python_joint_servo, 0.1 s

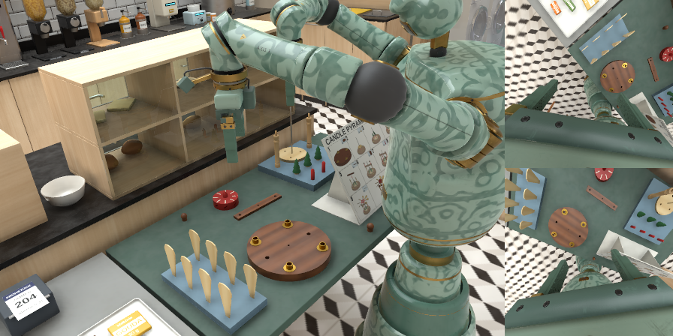R joints 129 28 -97 103 -97 114 -143, 403 -95 448, 0 0 -100, -3 -100 0, 80. L joints 135 38 -113 78 162 -123 79, 507 268 479, 0 0 -100, 0 -100 0, 110. Torso joints 369. Base. Camera 374 1057 853, 12 -87 -48, -99 -9 -7
right.servo_j([2.254, 0.493, -1.687, 1.790, -1.687, 1.990, -2.491])
right.gripper.move(0.080)
left.servo_j([2.356, 0.664, -1.967, 1.363, 2.825, -2.155, 1.382])
left.gripper.move(0.110)
torso.move(0.369)
base.move(0.000, 0.000, 0.000)

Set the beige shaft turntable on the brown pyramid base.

right.servo_j([2.251, 0.619, -1.723, 1.862, -1.717, 1.987, -2.444])
right.gripper.move(0.053)
left.servo_j([2.356, 0.664, -1.967, 1.363, 2.825, -2.155, 1.383])
